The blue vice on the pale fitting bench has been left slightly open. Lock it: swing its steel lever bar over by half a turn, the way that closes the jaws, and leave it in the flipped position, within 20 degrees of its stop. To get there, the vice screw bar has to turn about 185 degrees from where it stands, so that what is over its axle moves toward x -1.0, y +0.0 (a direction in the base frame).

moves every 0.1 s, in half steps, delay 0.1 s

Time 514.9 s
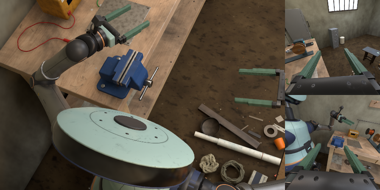C563 R544716360406522525525494597080e597755296 L475708423574519564565503424080e383749391

hold
R494506506494506498500
R484516513482514495494
R467532527468526495500
R449550542458538495495
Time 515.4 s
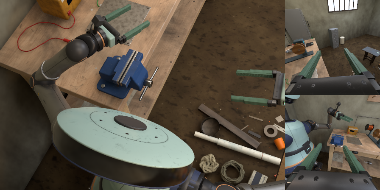C563 R542719362409527530532502595074e597754295 L475708423574519564565503424080e383749391

R436560550452542498500
R432564552452544502495
R430568554454546505500
R430566554456546507495
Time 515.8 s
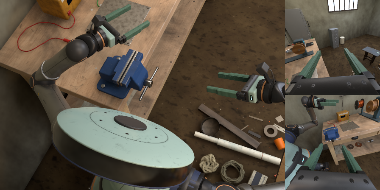C563 R528733373421541545559533574064e598751293 L475708423574519565565503424080e383749391

R430564556458544511500
R430564556460544515495
R430564554461544517500
R430562554463542519495
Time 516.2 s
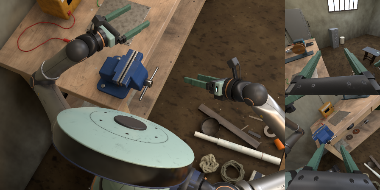C563 R513747385433551555573557537054e596749304 L475708423574519565565503424080e383749391

R428564556465542523500
R430564558465540525496
R438558554467538527500
R444554550467538531500
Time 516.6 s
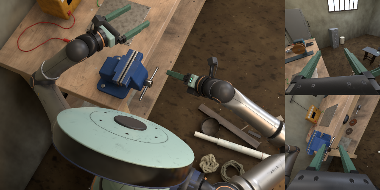C563 R497761397441555559567574498045e587753320 L475708423574519565565503424080e383749391

R459540537471532527500
R475524523477522521500
R488512514488514514500
R496504506
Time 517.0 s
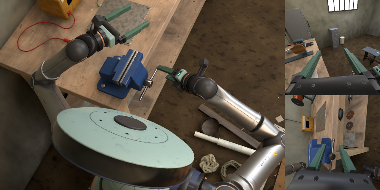C563 R490768404443556560551582472045e577760329 L475708423574519565565503424080e383749391

hold
R500500500500500500500
R500500500500500500487
R488514508
R471532523500500500479
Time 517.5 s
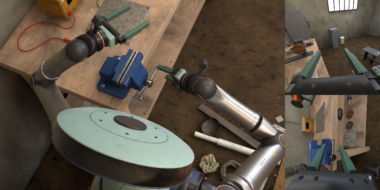C563 R489769405444556561548582469043e577761329 L475708423574519564565503424080e383749391

R463540531
R463540531
R475528523
R490512510
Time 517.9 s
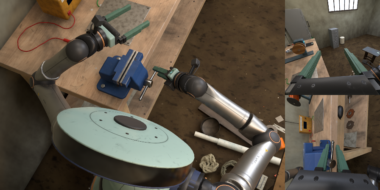C563 R482776410444556561548582469022e570765333 L475708423574519565565503424080e383749391

hold
R500498500500500500488
hold
hold
hold
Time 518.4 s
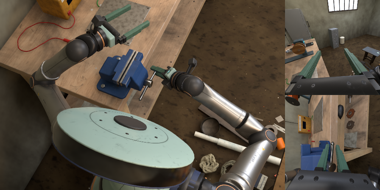C563 R481778412444556561548582469022e568765334 L475708423574519564565503424080e383749391

hold
hold
hold
R500502498500500500497
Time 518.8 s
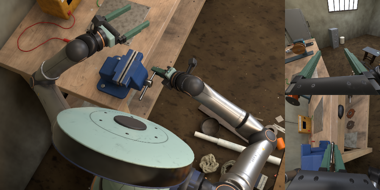C563 R481778412444556561548582469010e568765334 L475708423574519564565503424080e383749391

hold
hold
R500494500504494494500
R500486498510486488500
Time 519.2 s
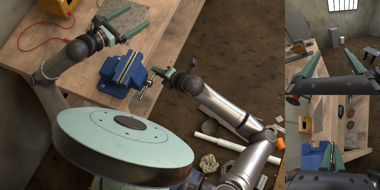C563 R481778412444556561548582470010e568766334 L475708423574519564565503424080e383749391

R498474496521474479500
R496464494529464471500
R492458488535458467508
R491460482537454467500
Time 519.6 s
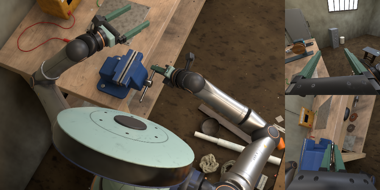C563 R481774412443557559561578485010e570759335 L475708424574519564565503424080e383749391

R487464476537454467500
R485468472539456467500
R483472469539454467500
R481480467541454465500
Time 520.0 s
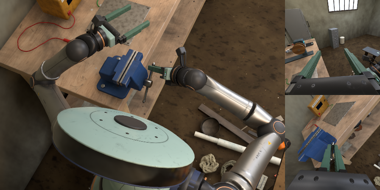C563 R479765407438556555577555532010e573751336 L475708423574519564565503424080e383749391

R481486469543454465500
R481490467545452465500e506470500
R483496469545452463500
R483498469547454465500
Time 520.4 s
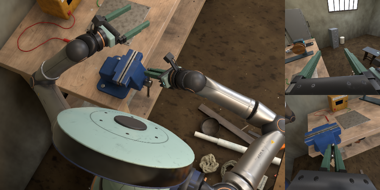C563 R475761400434556550569519570010e575745336 L475708423574519564565503424080e383749391

R483502469549452466500
R483506469549452466500
R483510471549454468500
R485512472549454468500
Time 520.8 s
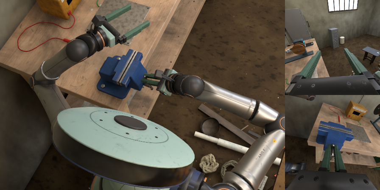C563 R472761394432556547539474588010e576741336 L475708423574519564565503424080e383749390

R485516474547452469500
R485520474547452471500e502490498
R485526476549454472500e504488498
R487530478547456471500e502492500
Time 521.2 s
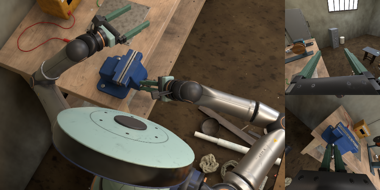C563 R469765389429556543499438578010e577739335 L475708423574519564565503424080e382749390

R489534480545454473500
R491538484545456475500
R494538490541460479500
R496534494535466483500
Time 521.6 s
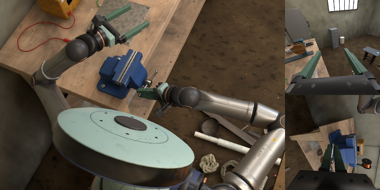C563 R467770385427556539467421551010e577738335 L475708423574519565565503424080e383749391

R500524496524476487500
R500516498516486491500
R500508500508494496500
hold
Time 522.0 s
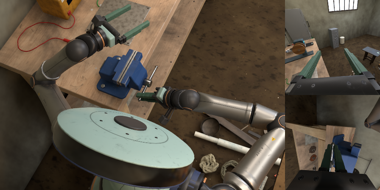C563 R466776384425556536449417521011e577739335 L475708423574519564565503424080e383749391

hold
R500500500500500500500
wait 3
R500500500500500500512
hold
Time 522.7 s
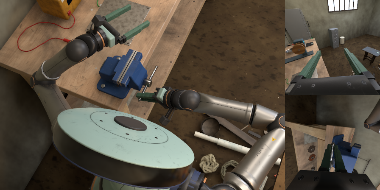C563 R466776384424555536449416520011e578739335 L475708423574519564565503424080e383749391

hold
hold
R500500500500500500515
R510496496500500498500
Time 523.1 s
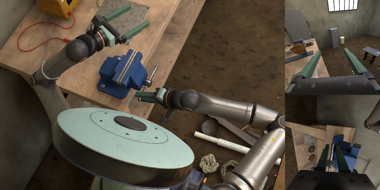C563 R466776384424555536449416520023e578739335 L475708423574519565565503424080e383749391

R524488489500500496526
R547470479
R565454470500498500528
R569450466
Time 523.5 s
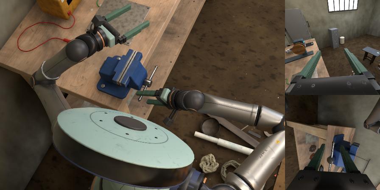C563 R472773381425556536447417520055e582736331 L475708423574519564565503424080e383749391

R563454468500500500516
R549464476
R528478485
R512490494
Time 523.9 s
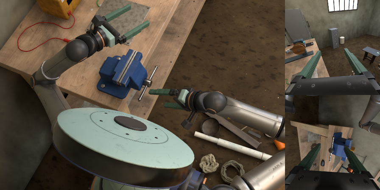C563 R485764375425556536448417520080e592732317 L475708423574519564565503424080e383749391

R504496498
hold
hold
hold
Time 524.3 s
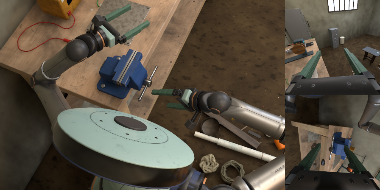C563 R487762374425556536448417520080e593732315 L475708423574519564565503424080e383749391

hold
hold
hold
hold
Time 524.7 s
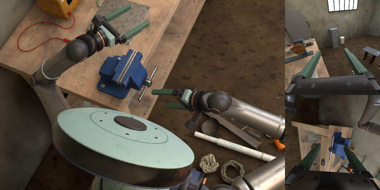C563 R487762374425556536448417520080e593732315 L475708423574519564565503424080e383749391

hold
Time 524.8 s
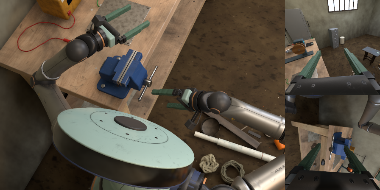C563 R487762374425556536448417520080e593732315 L475708423574519564565503424080e383749391

hold
hold
hold
hold
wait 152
done
